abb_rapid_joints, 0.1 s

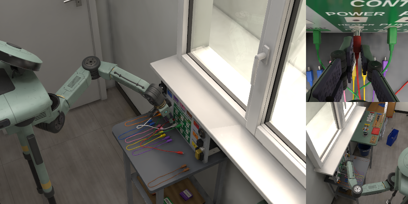R joints -34 100 91 103 -78 -77 -66, 802 -158 854, 39 -3 -92, -8 -100 0, 11. Torso joints 617. Base. Camera -63 -1390 2361, 39 63 -68, 84 -54 -1
MoveAbsJ [-34.1,99.7,91.2,102.6,-78.1,-77.1,-66.4], vmax, fine, tool0;
g_MoveTo 10.9;
Set_torso [617.0];
Set_base [0.0,0.0,0.0];

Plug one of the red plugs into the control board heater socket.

MoveAbsJ [-33.7,99.5,91.3,101.5,-78.0,-77.0,-65.8], vmax, fine, tool0;
g_MoveTo 0.0;
